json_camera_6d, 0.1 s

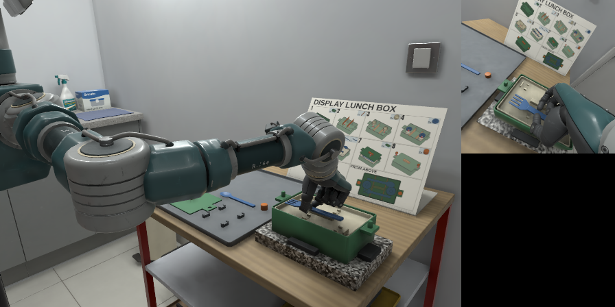R 174 123 699, -16 89 43, 72 -19 67, 1, tips 19 35 107, 18 57 107, 6 44 65, -10 42 57, -22 41 52. Base. Camera 434, -4 -95 -30
{"arm": {"position": [0.174, 0.123, 0.699], "rotation": [-0.676, -0.414, 0.610, 0.720, -0.195, 0.666], "gripper": 0.001, "thumb": [0.019, 0.035, 0.107], "index": [0.018, 0.057, 0.107], "middle": [0.006, 0.044, 0.065], "ring": [-0.010, 0.042, 0.057], "little": [-0.022, 0.041, 0.052]}, "base": [0.000, 0.000, 0.000]}

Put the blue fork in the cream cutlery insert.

{"arm": {"position": [0.175, 0.126, 0.700], "rotation": [-0.688, -0.509, 0.518, 0.682, -0.207, 0.702], "gripper": 0.000, "thumb": [0.018, 0.039, 0.105], "index": [0.019, 0.054, 0.106], "middle": [0.006, 0.045, 0.065], "ring": [-0.010, 0.042, 0.057], "little": [-0.021, 0.041, 0.052]}, "base": [0.000, 0.000, 0.000]}
